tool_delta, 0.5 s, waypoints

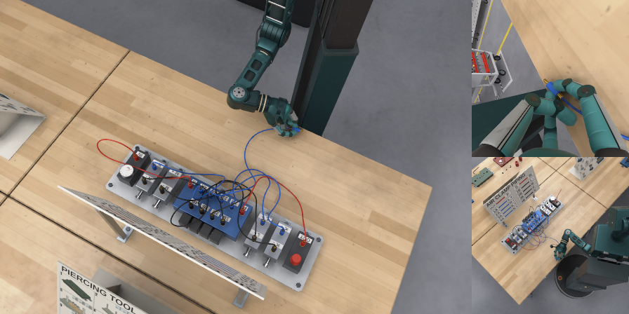R 235 1208 711, 66 74 -12, -73 67 14, 21, tips 0 30 106, 13 7 153, -11 6 152. Base. Camera 1233, 2 90 44, 100 -2 0

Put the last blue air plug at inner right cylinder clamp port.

R521491426477517485485t500500499i485491491m514492491 B500500500
